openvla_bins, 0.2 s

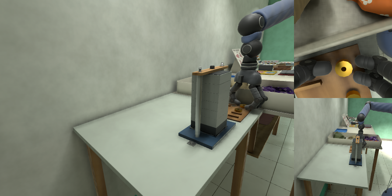R 461 41 710, 6 96 29, 38 25 -89, 36, tips 0 -30 159, 15 28 160, -15 29 160. Camera 286, -6 -95 -29

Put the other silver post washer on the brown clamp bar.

128 129 128 128 128 128 60 128 128 128 128 128 128 128 128 128
